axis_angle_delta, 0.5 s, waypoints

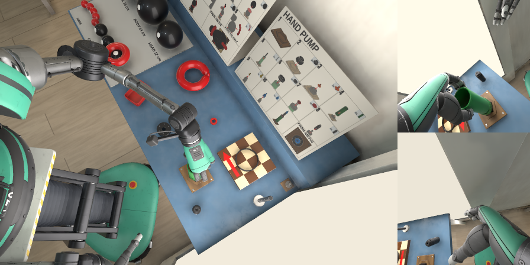R 321 -114 941, 52 55 -65, 21 -82 -53, 96, tips 15 -12 123, 21 106 124, 4 106 125, -13 107 122, -28 104 102. L 448 161 924, 0 1 -100, -51 86 1, 45, tips 15 -16 124, 24 -76 125, 6 -76 125, -10 -42 56, -22 -42 51. Camera 474 12 1759, -3 30 -95, 100 10 0

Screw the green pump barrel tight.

right position: 0.0 0.0 0.0; thumb: 0.0 0.0 0.0
left position: 0.0 0.0 -0.1; rotation: 0.00 0.00 -1.00 49.0; gripper: 3.0; thumb: 0.0 -2.1 -0.4; index: -0.1 1.0 -0.1; middle: 0.0 1.0 -0.2; ring: 0.0 -0.2 -0.1; little: 0.0 0.0 0.0
